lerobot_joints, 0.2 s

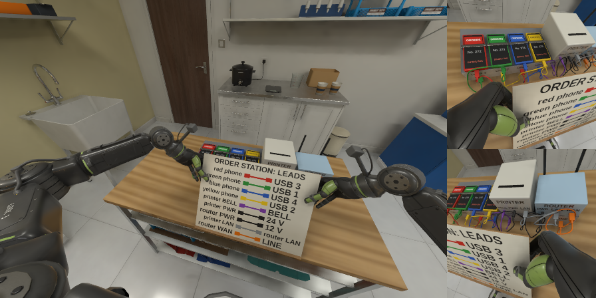R joints 43 52 -36 106 83 -79 61, 451 -170 187, -37 66 -65, 87 0 -50, 0, tips 15 38 124, 21 49 125, 5 50 124, -13 50 122, -27 49 109. L joints 66 63 -69 105 96 -63 58, 448 186 183, -39 -63 -67, -87 0 50, 0, tips 15 -38 125, 21 -49 125, 4 -51 125, -12 -50 121, -28 -49 109. Torso joints 469. Base. Head 16 39. Camera 104 23 629, 75 21 -63, 27 -96 0
{"right_j1.pos": 43.1, "right_j2.pos": 51.5, "right_j3.pos": -35.5, "right_j4.pos": 105.7, "right_j5.pos": 83.4, "right_j6.pos": -79.4, "right_j7.pos": 61.5, "right_grip.pos": 0, "right_thumb_x.pos": 15.3, "right_thumb_y.pos": 37.7, "right_thumb_z.pos": 123.8, "right_index_x.pos": 21.0, "right_index_y.pos": 49.3, "right_index_z.pos": 125.0, "right_middle_x.pos": 4.9, "right_middle_y.pos": 50.2, "right_middle_z.pos": 124.4, "right_ring_x.pos": -12.5, "right_ring_y.pos": 49.8, "right_ring_z.pos": 121.5, "right_little_x.pos": -27.2, "right_little_y.pos": 49.2, "right_little_z.pos": 109.4, "left_j1.pos": 66.1, "left_j2.pos": 62.9, "left_j3.pos": -68.5, "left_j4.pos": 105.0, "left_j5.pos": 96.2, "left_j6.pos": -63.3, "left_j7.pos": 58.5, "left_grip.pos": 0, "left_thumb_x.pos": 15.3, "left_thumb_y.pos": -38.1, "left_thumb_z.pos": 124.7, "left_index_x.pos": 21.5, "left_index_y.pos": -49.5, "left_index_z.pos": 125.4, "left_middle_x.pos": 4.2, "left_middle_y.pos": -50.8, "left_middle_z.pos": 124.6, "left_ring_x.pos": -12.5, "left_ring_y.pos": -50.3, "left_ring_z.pos": 121.1, "left_little_x.pos": -27.9, "left_little_y.pos": -49.0, "left_little_z.pos": 109.0, "t1.pos": 469.0, "forward.pos": 0.0, "left.pos": 0.0, "turn_left.pos": 0.0, "pan.pos": 15.6, "tilt.pos": 39.0}

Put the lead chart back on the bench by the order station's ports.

{"right_j1.pos": 43.6, "right_j2.pos": 51.0, "right_j3.pos": -35.8, "right_j4.pos": 104.5, "right_j5.pos": 83.2, "right_j6.pos": -79.6, "right_j7.pos": 61.0, "right_grip.pos": 0, "right_thumb_x.pos": 19.2, "right_thumb_y.pos": 67.4, "right_thumb_z.pos": 109.6, "right_index_x.pos": 18.6, "right_index_y.pos": 28.2, "right_index_z.pos": 113.4, "right_middle_x.pos": 4.9, "right_middle_y.pos": 44.5, "right_middle_z.pos": 121.5, "right_ring_x.pos": -11.5, "right_ring_y.pos": 44.4, "right_ring_z.pos": 119.1, "right_little_x.pos": -28.0, "right_little_y.pos": 49.5, "right_little_z.pos": 109.3, "left_j1.pos": 66.1, "left_j2.pos": 62.0, "left_j3.pos": -68.6, "left_j4.pos": 103.9, "left_j5.pos": 96.0, "left_j6.pos": -63.4, "left_j7.pos": 58.2, "left_grip.pos": 0, "left_thumb_x.pos": 18.3, "left_thumb_y.pos": -71.2, "left_thumb_z.pos": 109.2, "left_index_x.pos": 17.7, "left_index_y.pos": -23.8, "left_index_z.pos": 111.8, "left_middle_x.pos": 4.5, "left_middle_y.pos": -47.1, "left_middle_z.pos": 122.7, "left_ring_x.pos": -11.8, "left_ring_y.pos": -46.4, "left_ring_z.pos": 119.2, "left_little_x.pos": -27.9, "left_little_y.pos": -49.0, "left_little_z.pos": 109.0, "t1.pos": 468.8, "forward.pos": 0.1, "left.pos": 0.0, "turn_left.pos": 0.0, "pan.pos": 15.6, "tilt.pos": 39.0}
